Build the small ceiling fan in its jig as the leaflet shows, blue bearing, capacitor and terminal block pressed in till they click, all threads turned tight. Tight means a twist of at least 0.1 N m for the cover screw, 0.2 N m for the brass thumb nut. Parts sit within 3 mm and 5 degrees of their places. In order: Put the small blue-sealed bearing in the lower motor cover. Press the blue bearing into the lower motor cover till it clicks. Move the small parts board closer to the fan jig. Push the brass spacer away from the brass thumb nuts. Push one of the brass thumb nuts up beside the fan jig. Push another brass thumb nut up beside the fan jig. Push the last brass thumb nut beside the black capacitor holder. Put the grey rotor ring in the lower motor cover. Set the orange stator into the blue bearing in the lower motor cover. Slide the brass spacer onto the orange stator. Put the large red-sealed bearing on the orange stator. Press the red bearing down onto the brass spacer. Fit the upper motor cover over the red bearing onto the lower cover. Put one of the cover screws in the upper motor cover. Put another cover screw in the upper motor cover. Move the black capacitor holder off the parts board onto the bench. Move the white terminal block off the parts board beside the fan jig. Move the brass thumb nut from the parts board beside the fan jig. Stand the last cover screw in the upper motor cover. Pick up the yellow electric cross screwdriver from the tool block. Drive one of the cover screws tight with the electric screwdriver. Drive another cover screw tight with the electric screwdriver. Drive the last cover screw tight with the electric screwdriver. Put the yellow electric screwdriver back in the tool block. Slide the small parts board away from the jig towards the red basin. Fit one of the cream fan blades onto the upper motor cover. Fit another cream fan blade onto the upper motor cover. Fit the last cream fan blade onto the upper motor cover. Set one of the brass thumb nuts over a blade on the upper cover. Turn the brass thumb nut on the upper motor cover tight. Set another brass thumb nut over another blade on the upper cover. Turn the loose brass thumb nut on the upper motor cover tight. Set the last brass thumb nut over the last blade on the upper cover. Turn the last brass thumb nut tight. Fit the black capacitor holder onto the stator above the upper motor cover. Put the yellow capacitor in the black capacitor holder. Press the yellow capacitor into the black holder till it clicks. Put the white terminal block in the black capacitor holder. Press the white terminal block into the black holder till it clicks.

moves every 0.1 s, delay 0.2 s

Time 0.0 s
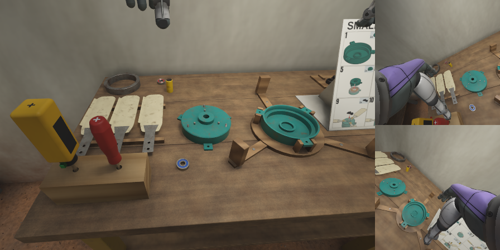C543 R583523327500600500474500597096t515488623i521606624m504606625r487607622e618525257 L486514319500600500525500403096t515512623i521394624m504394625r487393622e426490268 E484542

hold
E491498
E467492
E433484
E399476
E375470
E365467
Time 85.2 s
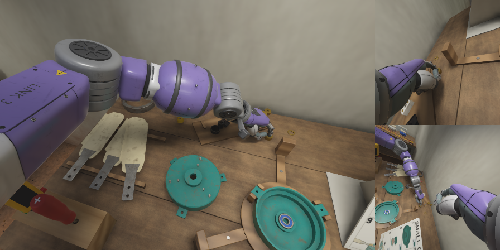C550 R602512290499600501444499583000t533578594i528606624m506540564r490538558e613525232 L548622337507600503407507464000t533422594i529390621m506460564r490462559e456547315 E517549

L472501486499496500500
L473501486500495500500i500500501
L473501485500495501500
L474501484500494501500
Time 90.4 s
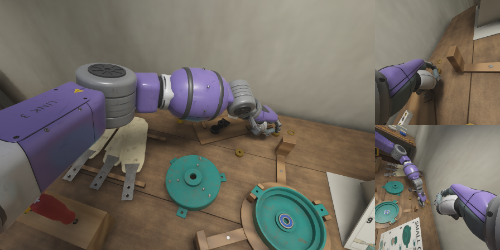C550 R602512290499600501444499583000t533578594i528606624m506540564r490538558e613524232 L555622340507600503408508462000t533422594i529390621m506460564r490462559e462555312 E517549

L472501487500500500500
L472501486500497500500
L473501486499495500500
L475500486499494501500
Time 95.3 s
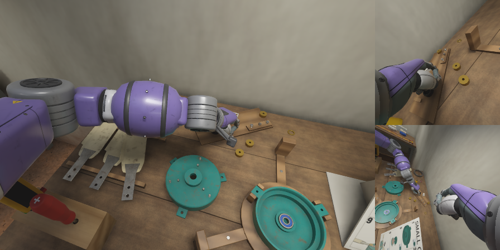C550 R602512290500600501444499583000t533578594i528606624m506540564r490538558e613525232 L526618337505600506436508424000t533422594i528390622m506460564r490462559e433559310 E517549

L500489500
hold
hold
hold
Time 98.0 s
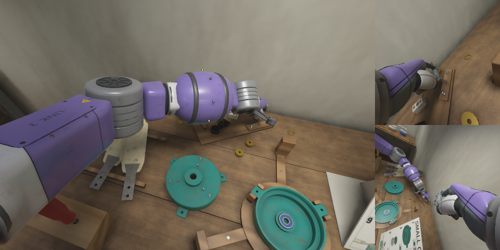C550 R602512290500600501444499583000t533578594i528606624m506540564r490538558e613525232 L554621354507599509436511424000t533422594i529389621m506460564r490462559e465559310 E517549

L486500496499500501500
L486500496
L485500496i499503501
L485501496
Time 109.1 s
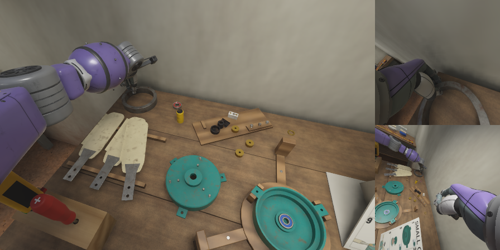C550 R602512290500600501444499583000t533578594i528606624m506540564r490538558e613525232 L441621401500600500559500419004t515463624i525444626m507444625r490458556e430555311 E517549

L500470500e489483501
L499460500
L499457500t510450465i493526486m498524485r500499500
L500460500
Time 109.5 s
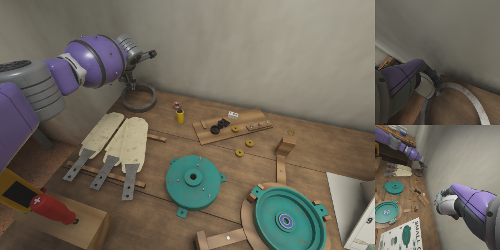C550 R602512290500600500444499583000t533578594i528606624m506540564r490538558e613525232 L442614400500600500559500419005t515465624i524446625m507444625r490458556e427551311 E517549

L501472499
L500485499
hold
hold
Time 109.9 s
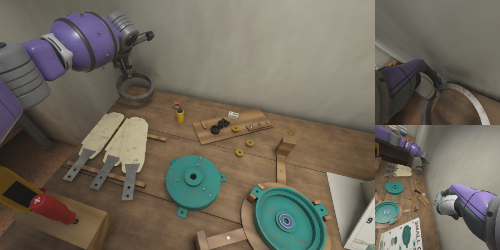C550 R602512290500600501444499583000t533578594i528606624m506540564r490538558e613524232 L441600401500600501559501419005t515466624i524446625m506445624r490457556e424545311 E517549

hold
hold
hold
L501497499498500499500
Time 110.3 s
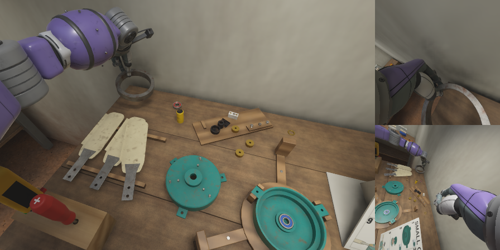C550 R602512290500600500444499583000t533578594i528606624m506540564r490538558e613524232 L441599401500600501559501419005t515466624i524446625m506445624r490457556e423545311 E517549

L501497498
L500497498498500498500m499523487
hold
hold
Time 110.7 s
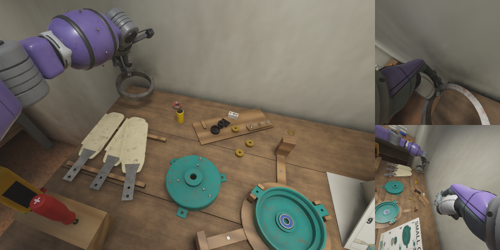C550 R602512290500600500444499583000t533578594i528606624m506540564r490538558e613524232 L442599400499600501559501419005t515466624i524446625m506445624r490457556e424545311 E517549

hold
L501497499498500499500 B498498500
B492493500
L501496499 B483486500
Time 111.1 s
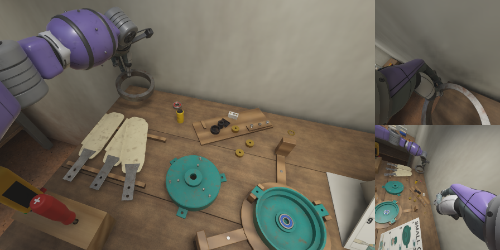C550 R602512290500600500444499583000t533578594i528606624m506540564r490538558e613524232 L441599400500600500559500419005t515466624i524446625m506445625r490457556e423545311 E517549

B474478500
B467472500
B463468500
B461467500
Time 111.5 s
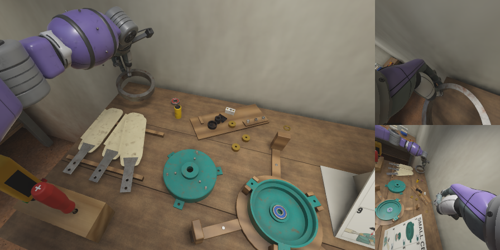C550 R602512290500600500444500583000t533578594i528606624m506540564r490538558e614524231 L442600400500600499559499419005t515466624i524446625m506445625r490457556e424544311 E517549

B461467500
B463468500
B467472500
B474478500
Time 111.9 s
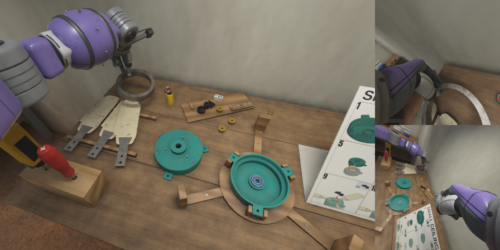C550 R602512290500600500444499583000t533578594i528606624m506540564r490538558e613525232 L441599400500600500559500419005t515466624i524446625m506445625r490457556e424545312 E517549

B482484500
B491492500
hold
hold
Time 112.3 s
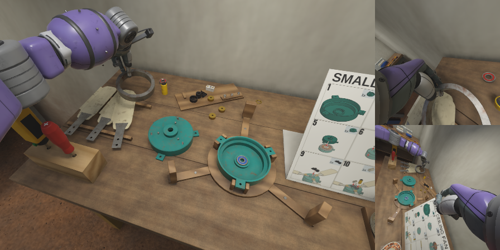C550 R602512290499600501444499583000t533578594i528606624m506540564r490538558e613525233 L441599401500600500559500419005t515466624i524446625m506445625r490457556e424545312 E517549

Lt510449464
hold
hold
hold
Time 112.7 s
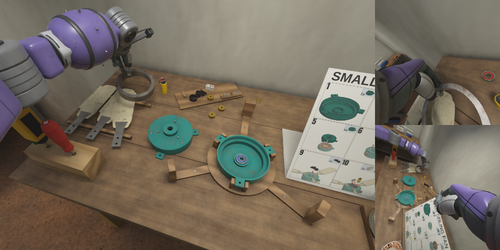C550 R602512290500600500444499583000t533578594i528606624m506540564r490538558e614524232 L441600400500600500559500419005t515466624i524446625m506445625r490457556e424545311 E517549

hold
L503488497
L508481494498502499500
L520482486498504498500
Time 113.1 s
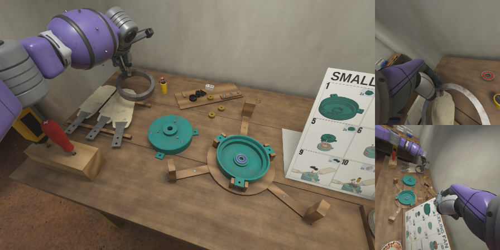C550 R602512290500600500444499583000t533578594i528606624m506540564r490538558e613525232 L441599400500600500559500419005t515466624i524446625m506445625r490457556e424545311 E517549

L531491478497506498500
L537497474496507498500
L539498473496508498500
L539498473496508498500e500500500
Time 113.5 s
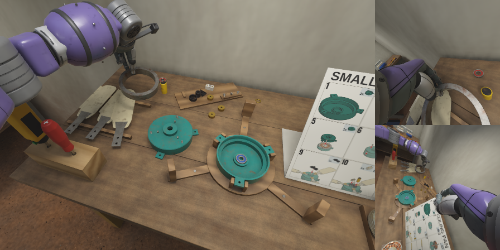C550 R602512290500600500444499583000t533578594i528606624m506540564r490538558e613525232 L449595395501600499555499416005t515466624i524446625m506445625r490457556e421543311 E517549

L539498473497508499500e502499501
L538498474497508499500e505500502
L538498474496508498500e508501503
L538499474496508498500e509500503
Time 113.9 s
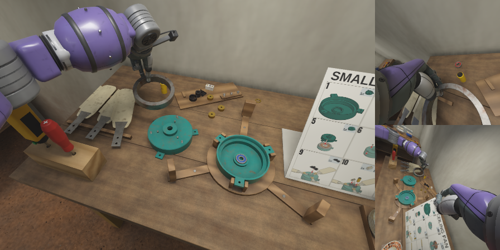C550 R602512290500600500444499583000t533578594i528606624m506540564r490538558e613524232 L465595384501600496545496411005t515466624i524446625m506445625r490457556e420544310 E517549

L538499474496508498500e512501504
L537499474496507498500e513502504
L538498474496507498500e516502505
L538499474496508499500e517501505
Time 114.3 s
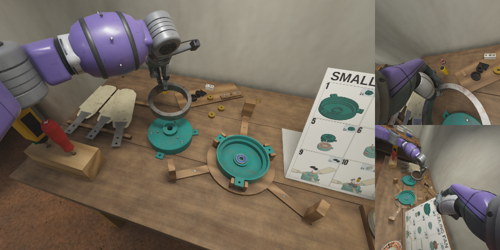C550 R602512290500600500444499583000t533578594i528606624m506540564r490538558e613525232 L480596373501600494534494406005t515466624i524446625m506445625r490457556e424545311 E517549

L538498474496508499500e519501505
L538498474496508499500e519502504
L538498474496508499500e522502504
L537499475496507499500e523502504
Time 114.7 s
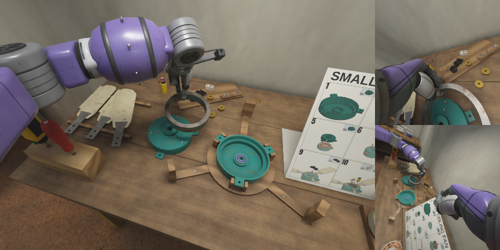C550 R602512290500600500444499583000t533578594i528606624m506540564r490538558e613524232 L496596362501600491524491403005t515466624i524446625m506445625r490457556e431546313 E517549

L538499474496507499500e525501503
L538498474496508499500e526501503
L538498473496508499500t510448463m499522487e527501502
L537499473496508499500e528502501
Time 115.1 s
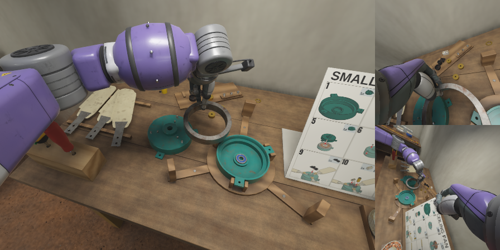C550 R602512290500600500444499583000t533578594i528606624m506540564r490538558e613524232 L511597351501599488513487402005t515466624i524446625m506445625r490457556e440548314 E517549

L538498474496508499500e529501499
L537500475496507499500e530502498
L534504477497506499500e527503497
L524509484497505499500e519505497
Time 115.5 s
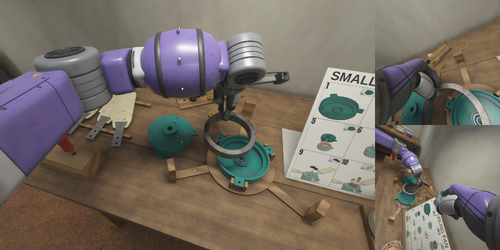C550 R602512290500600500444499583000t533578594i528606624m506540564r490538558e613524232 L527597339500599485501485401005t515465624i524446625m506445625r490457556e452549314 E517549

L511512492e509505498
L502509498
hold
hold
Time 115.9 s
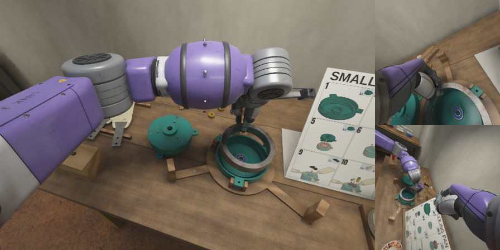C550 R602512290500600501444499583000t533578594i528606624m506540564r490538558e613525232 L537601332500599483495483402005t515465624i524446625m506445625r490457556e460551313 E517549

hold
hold
hold
hold
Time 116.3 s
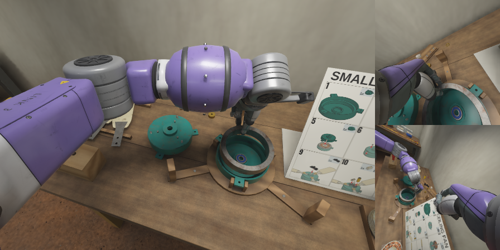C550 R602512290500600501444499583000t533578594i528606624m506540564r490538558e613524232 L537602332500599483495483402005t515465624i524446625m506445625r490457556e460551313 E517549

hold
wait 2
L499497501
hold
L500497500
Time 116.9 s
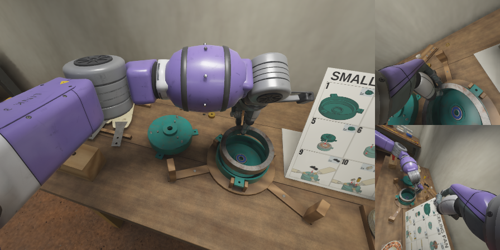C550 R602512290500600500444499583000t533578594i528606624m506540564r490538558e613524232 L537602332500599483495483402005t515465624i524446625m506445625r490457556e460551313 E517549

hold
hold
L500500499501500501500
L500504499503501501500
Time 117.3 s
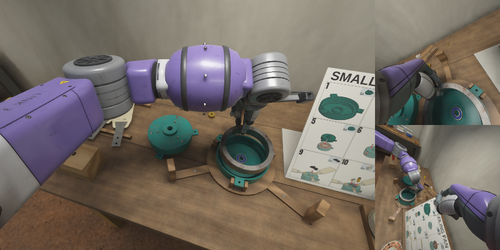C550 R602512290500600500444499583000t533578594i528606624m506540564r490538558e613524232 L537602332500599483495483402005t515465624i524446625m506445625r490457556e460551313 E517549

L501506498503501501500
L500507499501500501500
L500505499
L500505499
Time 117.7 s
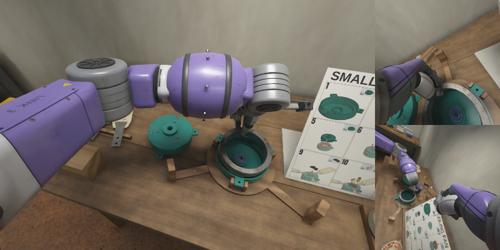C550 R602512290500600500444499583000t533578594i528606624m506540564r490538558e613524232 L537605332499599488494488401005t515465624i524446625m506445625r490457556e460552313 E517549

L500504499
L500503500497500500500
L500502501496500500500
L500501501495500500500t510448462m499521488
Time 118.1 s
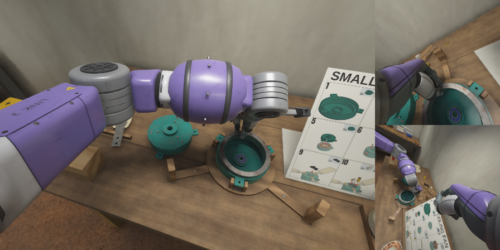C550 R602512290500600500444499583000t533578594i528606624m506540564r490538558e613524232 L537608332498599489494489401005t515465624i524446625m506445625r490457556e461554312 E517549

L500501500494500500500
L500501501494500500500
L500501501495500500500
L500501501495500500500
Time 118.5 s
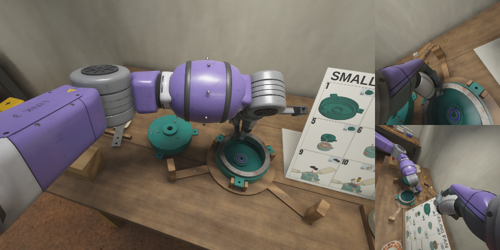C550 R602512290500600501444499583000t533578594i528606624m506540564r490538558e613524232 L537610332498599484495484401005t515465624i524446625m506444625r490457556e461555312 E517549

hold
hold
hold
hold
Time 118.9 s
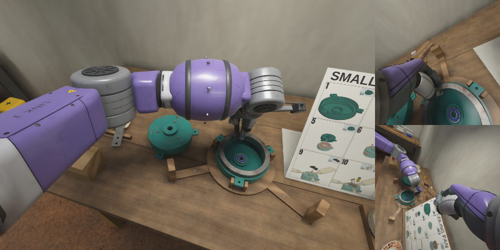C550 R602512290500600501444499583000t533578594i528606624m506540564r490538558e613525232 L537610333498598481494481402005t515465624i524446625m506444625r490457556e461555312 E517549

hold
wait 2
L499503499500500501500t504469486i496514494m499511495
Lt501500500i500501500m500501500
Lt500501500i500499500m500499500
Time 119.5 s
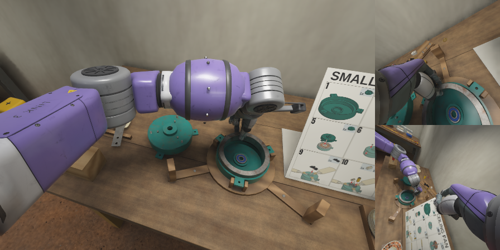C550 R602512290500600501444499583000t533578594i528606624m506540564r490538558e613525232 L537610333498598481494481402005t515465624i524446625m506444625r490457556e461555312 E517549

Lt501501500i501498500m501498500
Lt500500499i500497500m500497500
Lt500501499i500496500m500497500
Lt500506499i501489500m500492500r500502504
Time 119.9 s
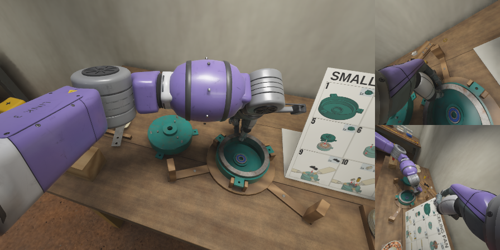C550 R602512290500600501444499583000t533578594i528606624m506540564r490538558e613525232 L537611333498598482495482402009t515469625i524446625m506443625r490457556e461555312 E517549

L499502500499500500500t500508500i501484500m500487500r500501505
Lt500506501i500482501m500486501r500501505
Lt500502500i499493500m500487501r500501505
Li499501500m500499500r500501505
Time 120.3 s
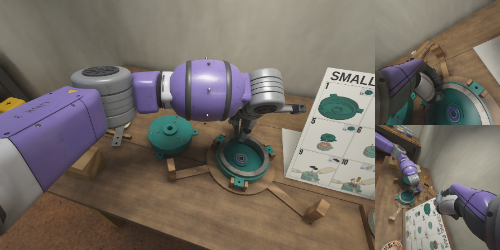C550 R602512290500600501444499583000t533578594i528606624m506540564r490538558e613525232 L537611332498598481495481402021t515473624i524436625m506438624r490458559e461555312 E517549

Lm500504500r500501504
L501496500
L501490500
L500484500i500501501
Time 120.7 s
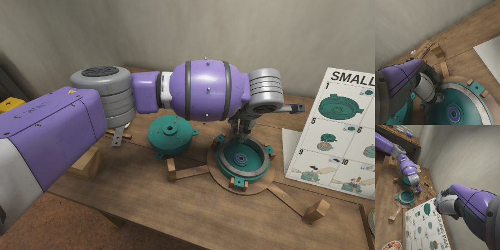C550 R602512290500600501444499583000t533578594i528606624m506540564r490538558e613524232 L537611332498598480495480402030t515475624i523430625m506429625r490459565e461556312 E517549

L499481500
L500480500
L501482500e501488503
L500487500
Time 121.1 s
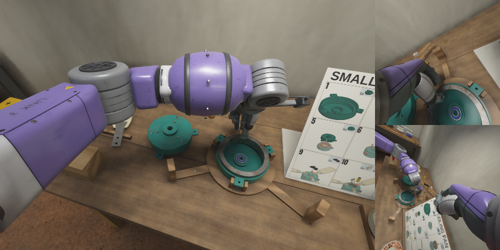C550 R602512290500600501444499583000t533578594i528606624m506540564r490538558e613524232 L537605332498598480495480402029t515475624i523431626m506432625r490460566e461553312 E517549

hold
L500498500
hold
hold
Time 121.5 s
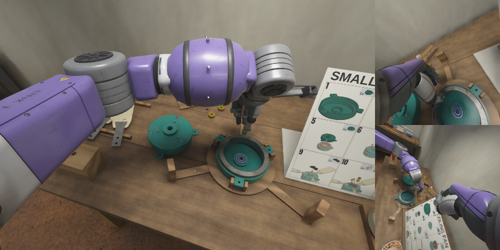C550 R602512290500600501444499583000t533578594i528606624m506540564r490538558e613524232 L537600332498598480494480402029t515475624i523432626m506432625r490460566e461550313 E517549

hold
E499500
E484500
E456500
E421500
E389501
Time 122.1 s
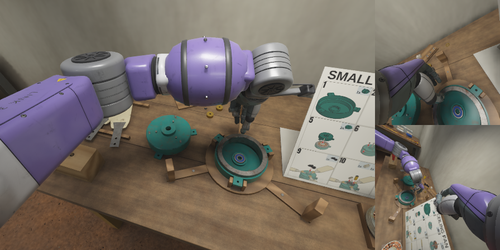C550 R601512293500600501441499581000t533578594i528606624m506540564r490538558e613524235 L534600333498598480497480402029t515475624i523432626m506432625r490460566e459550312 E515549

E366501
E358501
E363501
E382501
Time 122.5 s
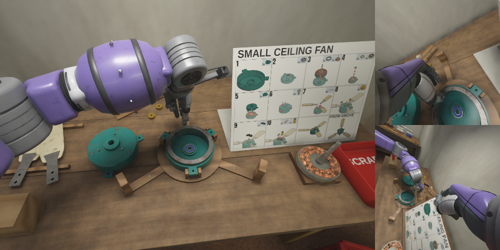C550 R562512333499600500412499547000t533578594i528606624m506540564r490538558e599524286 L485600340507598482540480411029t515475624i523432626m506432625r490460566e426550288 E490549

E414501
hold
hold
hold
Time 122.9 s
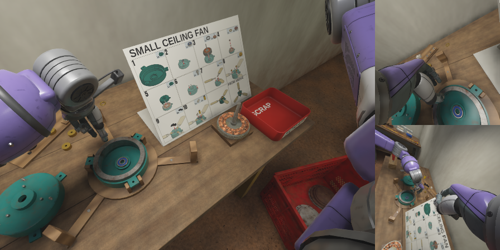C550 R507512352499600500400499502000t533578594i528606624m506540564r490538558e561524327 L435600323515598487577480439029t515475624i523432626m506432625r490460566e406550250 E462549

hold
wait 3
Rt500499501i500504498
Rt499489512i497503498m500500501
Rt495463528i492502499m500501504r500501502
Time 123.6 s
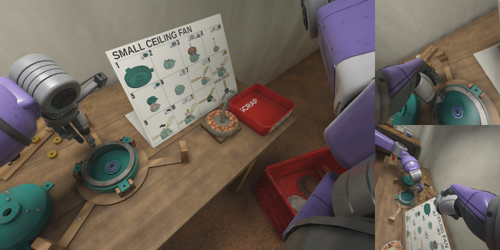C550 R501512352499600500400499497000t533578594i528606624m506540564r490538558e556524330 L431600320515598488580480443029t515475624i523432626m506432625r490460566e406550245 E460549

Rt489436530i490500500m501502507r500501504
Rt486429517i491500499m501501506r500501505
Rt487445502m500503506r500501505
Rt491468496m500502504r500502504
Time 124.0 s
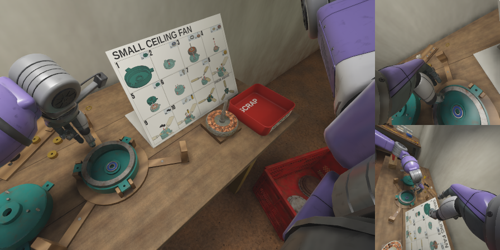C550 R501512352499600500400499497027t526532625i519606624m506541569r490538561e556524330 L431600320515598488580480443029t515475624i523432626m506432625r490460566e406550245 E460549

Rt496486497
hold
R501503500t500507501i499489502 L498499498500501500500
R503510500t500512501i499483500e513504497 L493495491500504500500
